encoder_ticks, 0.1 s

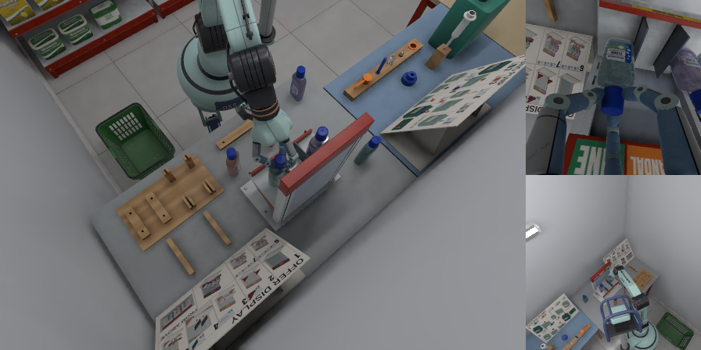R joints 7 -5 103 13 47 -98, 483 -22 297, 43 9 -90, 7 99 13, 27, tips 0 -22 145, 20 10 145, -18 9 145. Torso joints 185. Base. Camera 726 -189 975, -31 15 -94, 41 91 1
2131,1993,3221,2197,2580,931,27,0,-22,145,20,10,145,-18,9,145,185,0,0,2048

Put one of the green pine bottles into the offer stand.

2130,1996,3240,2201,2558,925,12,0,-12,141,8,0,138,-11,4,142,185,0,0,2048
